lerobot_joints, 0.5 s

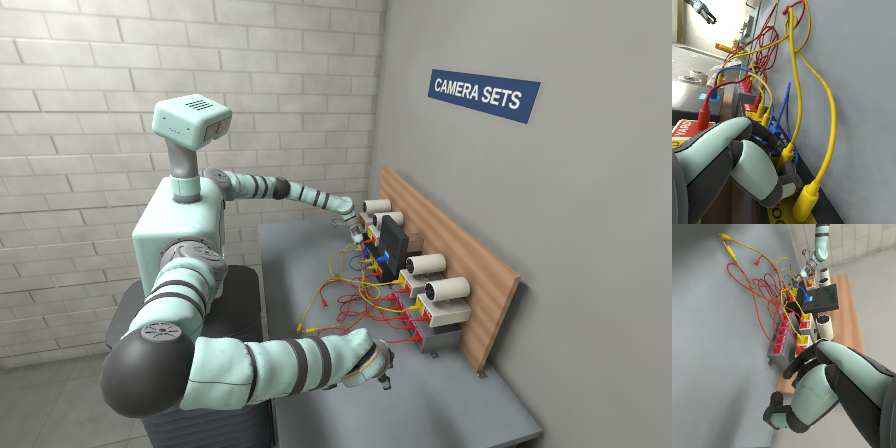R joints 64 114 -80 118 137 -27 -74, 420 -418 192, 44 -20 -88, 42 91 0, 12, tips 14 22 91, 14 56 91, 5 37 62. L joints 60 50 -64 56 137 -57 -90, 614 258 32, 43 -1 -90, 4 100 1, 1, tips 16 -29 89, 16 -48 91, 6 -38 53. Torso joints 296. Base. Camera 174 -786 779, 25 84 -48, 96 -26 5
{"right_j1.pos": 64.0, "right_j2.pos": 114.0, "right_j3.pos": -80.0, "right_j4.pos": 117.7, "right_j5.pos": 137.4, "right_j6.pos": -26.6, "right_j7.pos": -74.4, "right_grip.pos": 14, "right_thumb_x.pos": 14.5, "right_thumb_y.pos": 22.5, "right_thumb_z.pos": 90.7, "right_index_x.pos": 14.4, "right_index_y.pos": 56.3, "right_index_z.pos": 91.5, "right_middle_x.pos": 5.3, "right_middle_y.pos": 37.0, "right_middle_z.pos": 62.1, "left_j1.pos": 60.4, "left_j2.pos": 50.0, "left_j3.pos": -64.1, "left_j4.pos": 55.9, "left_j5.pos": 136.7, "left_j6.pos": -56.5, "left_j7.pos": -90.4, "left_grip.pos": 1, "left_thumb_x.pos": 16.4, "left_thumb_y.pos": -29.1, "left_thumb_z.pos": 88.9, "left_index_x.pos": 16.0, "left_index_y.pos": -47.5, "left_index_z.pos": 90.8, "left_middle_x.pos": 5.7, "left_middle_y.pos": -38.0, "left_middle_z.pos": 52.6, "t1.pos": 295.9, "forward.pos": 0.0, "left.pos": 0.0, "turn_left.pos": 0.0}

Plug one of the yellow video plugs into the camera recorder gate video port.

{"right_j1.pos": 64.0, "right_j2.pos": 114.4, "right_j3.pos": -80.1, "right_j4.pos": 118.1, "right_j5.pos": 137.6, "right_j6.pos": -26.4, "right_j7.pos": -74.7, "right_grip.pos": 15, "right_thumb_x.pos": 15.0, "right_thumb_y.pos": 21.9, "right_thumb_z.pos": 90.2, "right_index_x.pos": 14.4, "right_index_y.pos": 56.3, "right_index_z.pos": 91.4, "right_middle_x.pos": 5.3, "right_middle_y.pos": 37.0, "right_middle_z.pos": 62.3, "left_j1.pos": 60.3, "left_j2.pos": 55.6, "left_j3.pos": -67.2, "left_j4.pos": 65.5, "left_j5.pos": 136.1, "left_j6.pos": -52.0, "left_j7.pos": -87.7, "left_grip.pos": 19, "left_thumb_x.pos": 14.0, "left_thumb_y.pos": -20.5, "left_thumb_z.pos": 90.3, "left_index_x.pos": 14.1, "left_index_y.pos": -59.6, "left_index_z.pos": 91.3, "left_middle_x.pos": 4.7, "left_middle_y.pos": -36.3, "left_middle_z.pos": 62.4, "t1.pos": 296.1, "forward.pos": -0.2, "left.pos": 0.1, "turn_left.pos": 0.0}
